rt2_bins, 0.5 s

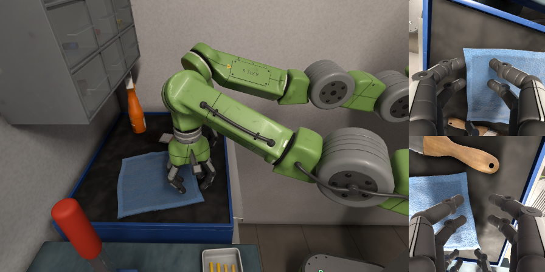R 705 -91 64, 7 1 -100, -94 -33 -7, 35, tips 18 -26 146, 18 25 146, -18 25 146, -18 -25 146. L 684 47 55, 0 0 -100, 90 44 0, 35, tips 18 25 147, 18 -25 147, -18 -25 147, -18 25 146. Camera 561 414 502, 18 -77 -61, -98 -22 -1

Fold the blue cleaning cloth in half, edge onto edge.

0 128 128 128 128 128 128 185 128 128 128 128 128 128 128 128 128 128 128 128 122 130 107 127 127 129 183 128 128 128 128 128 128 128 128 128 128 128 128
